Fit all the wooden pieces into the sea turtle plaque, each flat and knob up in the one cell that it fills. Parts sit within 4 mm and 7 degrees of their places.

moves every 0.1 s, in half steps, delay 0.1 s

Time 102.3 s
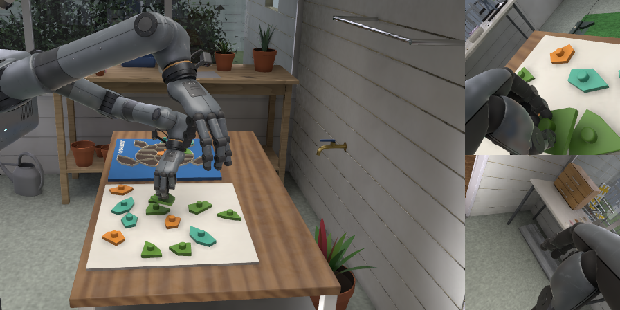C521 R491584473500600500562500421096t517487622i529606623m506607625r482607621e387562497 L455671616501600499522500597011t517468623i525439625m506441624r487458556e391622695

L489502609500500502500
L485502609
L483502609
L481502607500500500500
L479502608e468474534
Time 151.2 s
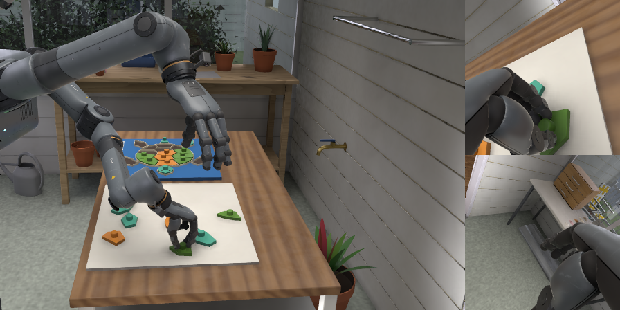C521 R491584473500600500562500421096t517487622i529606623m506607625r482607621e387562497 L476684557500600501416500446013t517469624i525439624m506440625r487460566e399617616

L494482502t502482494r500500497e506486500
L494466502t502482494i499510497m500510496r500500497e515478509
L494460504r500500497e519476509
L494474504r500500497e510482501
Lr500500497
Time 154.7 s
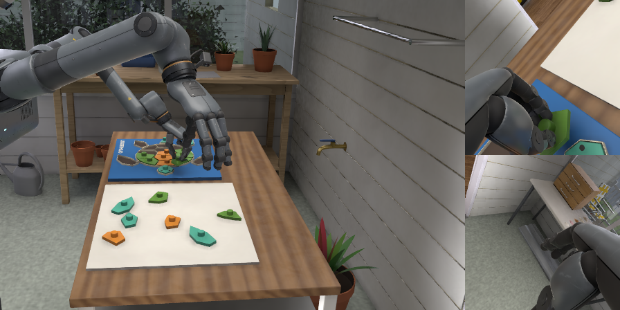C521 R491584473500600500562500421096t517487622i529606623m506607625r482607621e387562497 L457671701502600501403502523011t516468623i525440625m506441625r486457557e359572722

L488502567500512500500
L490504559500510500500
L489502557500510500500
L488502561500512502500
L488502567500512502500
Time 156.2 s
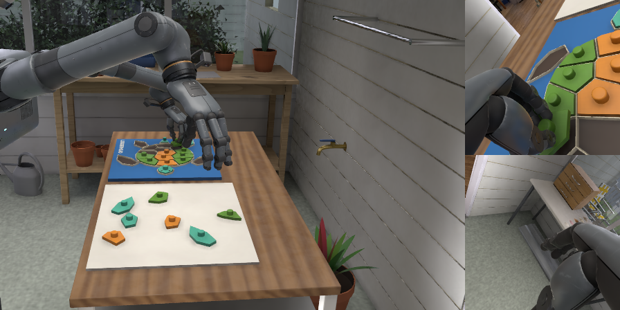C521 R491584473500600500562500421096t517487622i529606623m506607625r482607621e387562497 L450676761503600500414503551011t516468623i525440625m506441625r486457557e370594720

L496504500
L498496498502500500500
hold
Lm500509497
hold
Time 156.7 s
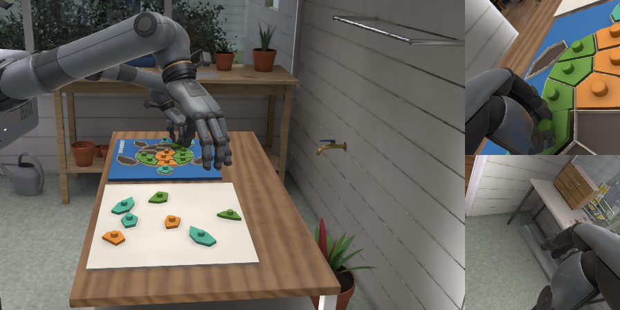C521 R491584473500600500562500421096t517487622i529606623m506607625r482607621e387562497 L450677761503600500414503551011t516468623i525439625m506441625r486457557e370595719

hold
L496500496
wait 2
L496500496
L496504496
L496508496
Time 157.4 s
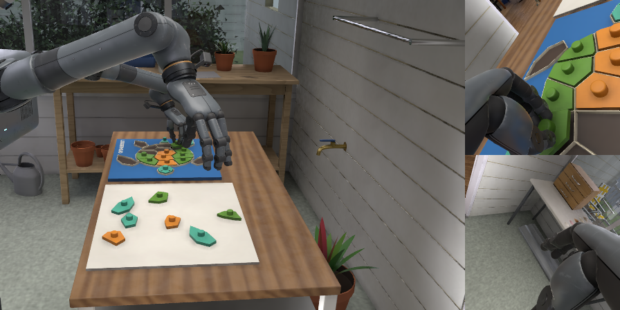C521 R491584473500600500562500421096t517487622i529606623m506607625r482607621e387562497 L450677761503600501414503551011t516468623i525439625m506441625r486457557e370595719

L496512494
L496512496
L496512496
L496508496
L496504496
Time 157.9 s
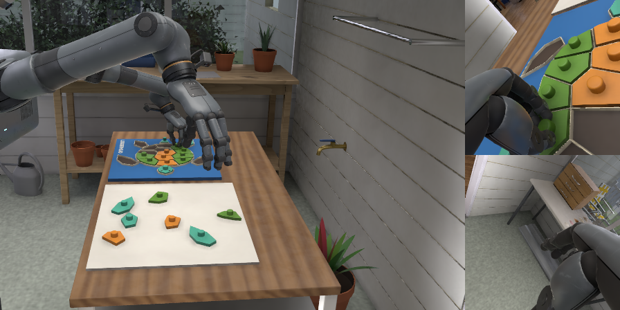C521 R491584473500600500562500421096t517487622i529606623m506607625r482607621e387562497 L450680761503600501414503551011t516468623i525439625m506441625r486457557e371597719

L496504496t502485495i499509497m500507496
Lt502483495i499510497m500508496
Lt502482494m500509496
Lt502486496i499508497m500507497
L496502498t501495499i500503499m500502499
Lt500501500i500499500m500499500
Lt500501500i500499500m500499500
Lt500502500i500498500m500498500
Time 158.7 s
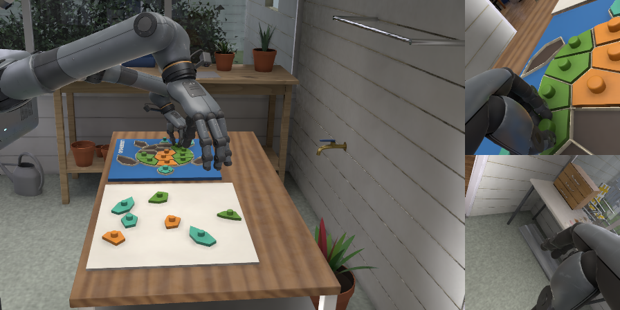C521 R491584473500600500562500421096t517487622i529606623m506607625r482607621e387562497 L450680761503600501414503551015t516470623i525437625m506439625r486457557e372598718

Lt500502500i500498500m500498500
L496500496t500506500i501494500m500493500r500501501
L496488496t500513500i501490500m500487500r500501505
L494474496t500514500i501491500r500502506
L495462486500502500500t500506500r500502506
L494460470500504500500t501500500r500501505
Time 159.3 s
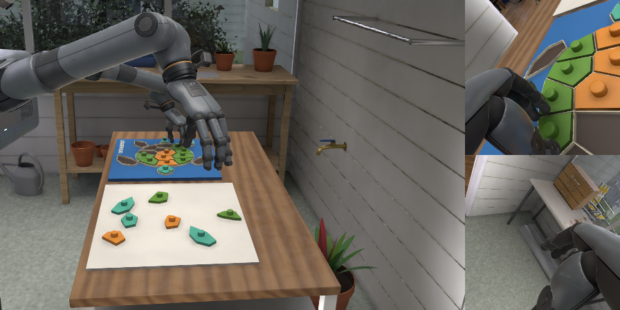C521 R491584473500600500562500421096t517487622i529606623m506607625r482607621e387562497 L450675760503600500415502552040t516483623i526427625m506426625r487459563e369593720

L493466450500504500500
L494474430500506500500t500498500m500500499r500500502
L493486412500508500500
L492494400500508500500
L490498398498506500500
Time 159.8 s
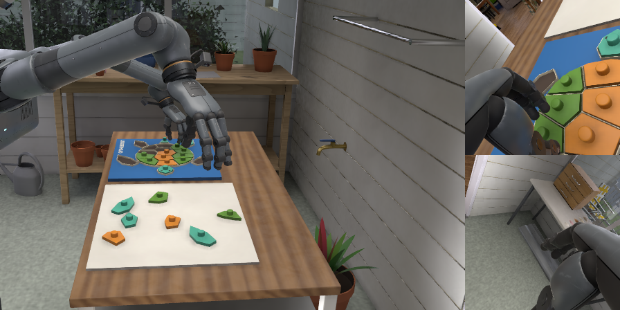C521 R491584473500600500562500421096t517487622i529606623m506607625r482607621e387562497 L450670740503600501418502557038t517481623i526426625m506426624r487460566e360578723

L492498398498506500500
L492500398500508500500
L494500400500508500500
L494500400500508502500
L494500400500506500500
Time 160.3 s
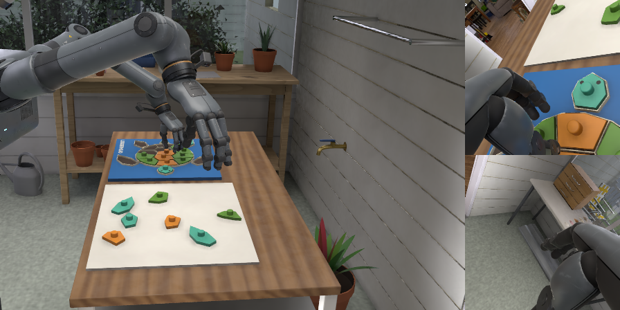C521 R491584473500600500562500421096t517487622i529606623m506607625r482607621e387562497 L449670713502600501422501562038t517481623i526426625m506426624r487460566e357571722

L494498400500506500500
L492498400500508500500
L492500400500508500500
L494500402500506500500
L496498402500506500500e522526501
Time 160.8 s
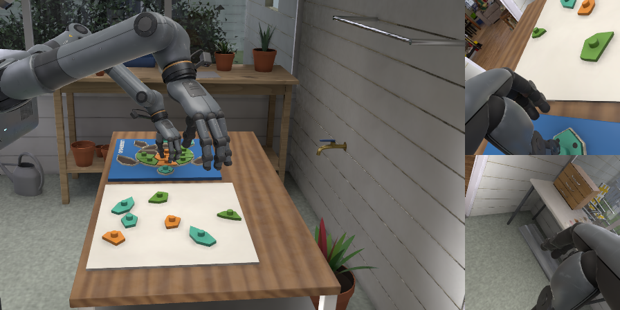C521 R491584473500600500562500421096t517487622i529606623m506607625r482607621e387562497 L449669685501600501426500567038t517481623i526426625m506426624r487460566e358572722

L494500400500506500500
L496498400500506498500
L494502402500506500500
L496514402500506500500
L496528402500506498500
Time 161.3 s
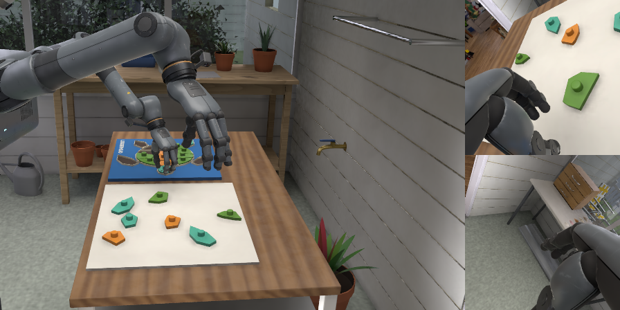C521 R491584473500600500562500421096t517487622i529606623m506607625r482607621e387562497 L448671658500600501430499572038t517481623i526426625m506426624r487460566e365582722

L495532412500506498500
L496528428
L495526448
L496522466
L497512484500502500500
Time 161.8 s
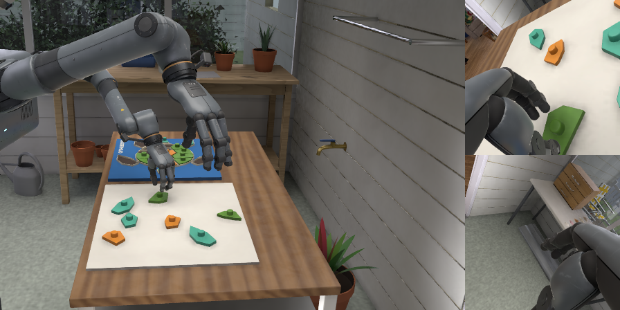C521 R491584473500600500562500421096t517487622i529606623m506607625r482607621e387562497 L448678640500600501432499574038t517480623i526426625m506426624r487460566e372598718

L496504494
hold
hold
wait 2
L498502502
hold
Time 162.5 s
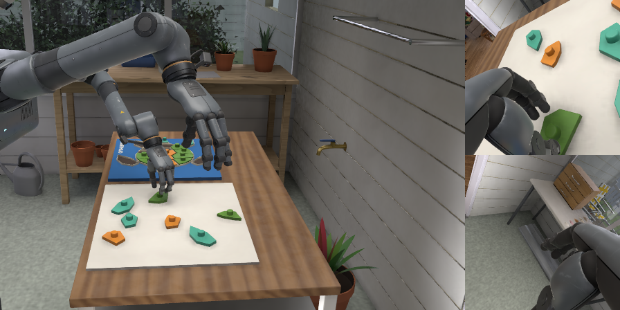C521 R491584473500600500562500421096t517487622i529606623m506607625r482607621e387562497 L448679639500600501433499574038t517480623i526426625m506426624r487460566e372599718

hold
hold
L498514502t500495500i499506499m500505500
L498528502498500498500t500489500i499512499m500511500
L498526500t500489500i499512500m500511500
L498516500t500489500i499510500m500512500
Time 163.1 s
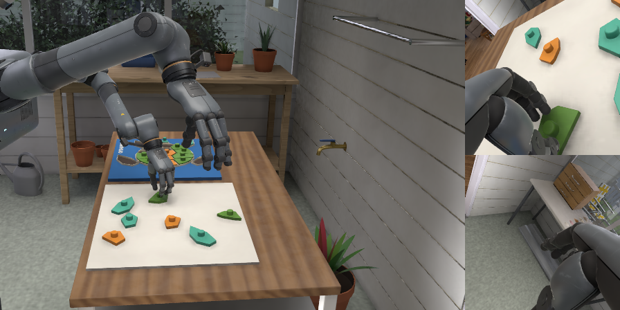C521 R491584473500600500562500421096t517487622i529606623m506607625r482607621e387562497 L448683640501600500433500574023t517473623i525435624m506433624r487460566e372601718

L498508500t500499500i500499500m500501500
Lt501494498i500502499m500502499r500500499
Lt502487495i500506497m500504497r500500497
L498502500t502486495i499508497
L498492500t501491497i500506498m500503498r500500497
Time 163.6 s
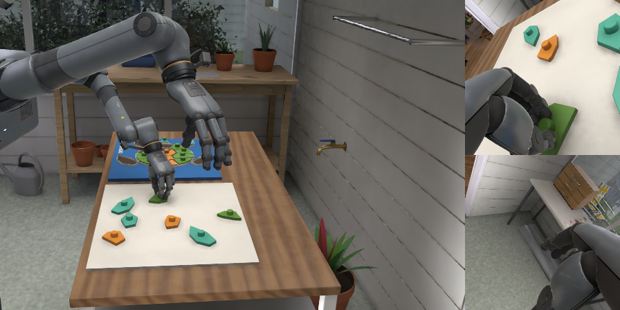C521 R491584473500600500562500421096t517487622i529606623m506607625r482607621e387562497 L448684640501600500433500574013t517468623i525438624m506439624r487460565e372602717

L496480500t501491498i499507499m500504499r500500497
L496466498r500500497
L496462498i499507498r500500497
L498476500t501489497i499508497m500505498r500500497
hold
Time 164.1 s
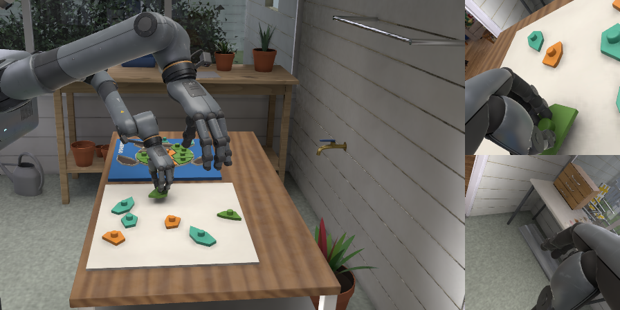C521 R491584473500600500562500421096t517487622i529606623m506607625r482607621e387562497 L448677640501600500433501574012t516468623i525438624m506440624r487460560e372597719

hold
Lt502488497r500499499
L496500502500498500500
L497488514500490500500
L500476528500480500500r500499499
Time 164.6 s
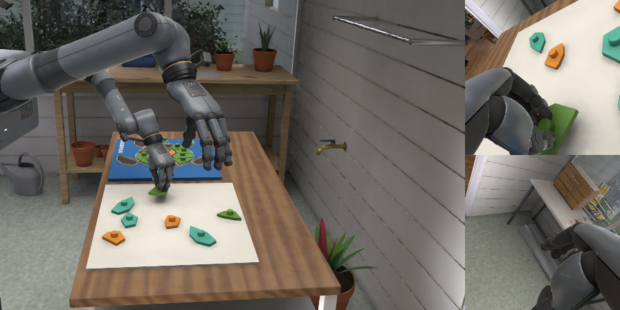C521 R491584473500600500562500421096t517487622i529606623m506607625r482607621e387562497 L448676640501600500433500574012t516468623i525439624m506440624r487459558e372597719

L501474548500470500500
L500480564500466500500
L499490574500464498500
L497498580500464498500
L495502582500464500500t502487496r500499500
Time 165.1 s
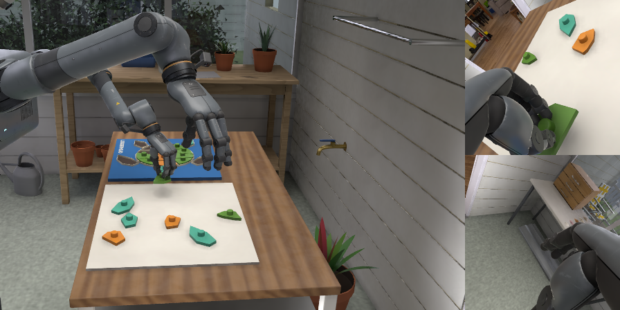C521 R491584473500600500562500421096t517487622i529606623m506607625r482607621e387562497 L448671656501600500414501551012t516468623i525439624m506440624r487458557e361587723

L495502582500464500500t502488496
L491504583500464500500
L487502583500462500500
L485502583502462498500
L481502583502464498500
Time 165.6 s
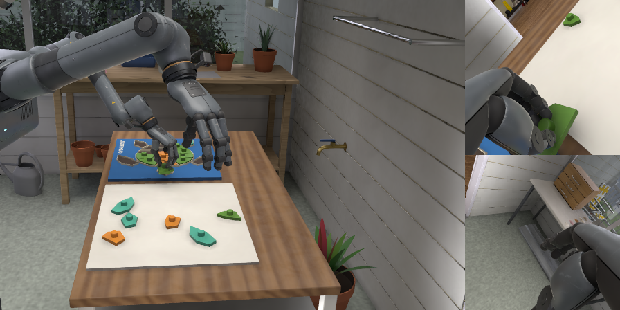C521 R491584473500600500562500421096t517487622i529606623m506607625r482607621e387562497 L447671678501600500402501519012t516468623i525439624m506440624r486457557e354575723

L477502582500464500500
L475500582500462500500
L473500580500462498500
L471500580500462498500
L469498580500464498500
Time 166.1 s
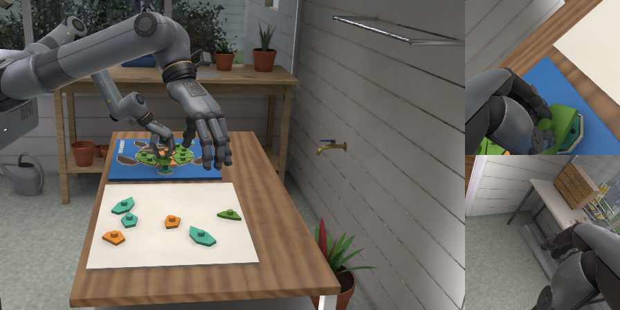C521 R491584473500600500562500421096t517487622i529606623m506607625r482607621e387562497 L442671700501600502401502485012t516468623i525439624m506440624r486457557e354561720

L467498580500464498500
L465500576500464500500
L463500576500464500500
L463500574500464500500
L460500573500464500500
